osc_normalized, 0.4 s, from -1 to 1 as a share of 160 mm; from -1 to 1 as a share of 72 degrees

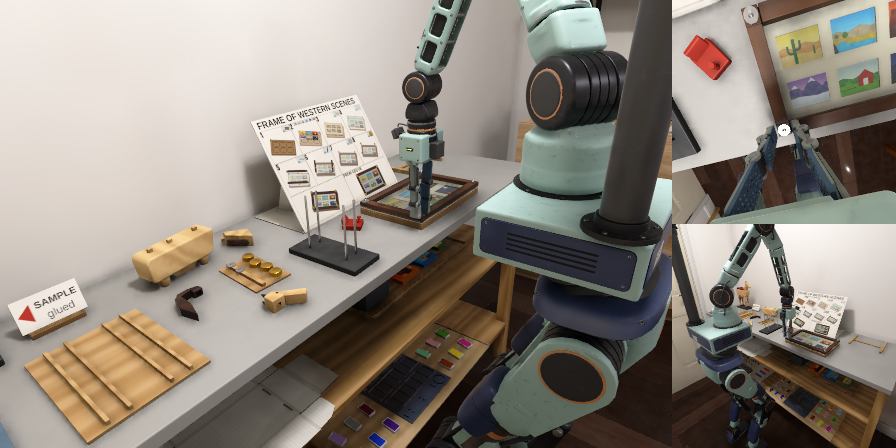R 367 -115 56, 0 0 -100, 0 -100 0, 28. Base. Camera -167 747 477, 63 -66 -41, -74 -66 -6

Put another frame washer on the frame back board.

[0.021, 0.047, 0.101, 0.000, 0.000, 0.000, 0.59, 0.000, 0.000, 0.000]
